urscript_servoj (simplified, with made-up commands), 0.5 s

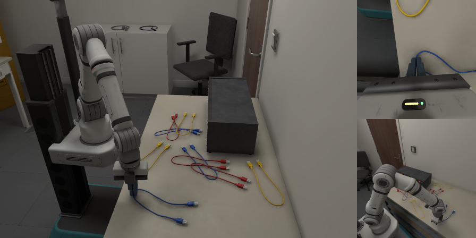R joints 51 24 114 -1 42 -150, 355 -372 18, 0 -1 -100, 99 16 -1, 3. Torso joints 370. Base. Camera 629 -1067 745, -13 85 -51, 99 15 -1
servoj([0.8959, 0.4194, 1.9852, -0.0124, 0.7336, -2.6188])
rq_move(247)
set_torso([0.370])
set_base([0.000, 0.000, 0.0000])

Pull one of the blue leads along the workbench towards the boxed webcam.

servoj([0.8955, 0.4207, 1.9847, -0.0165, 0.7359, -2.6188])
rq_move(255)
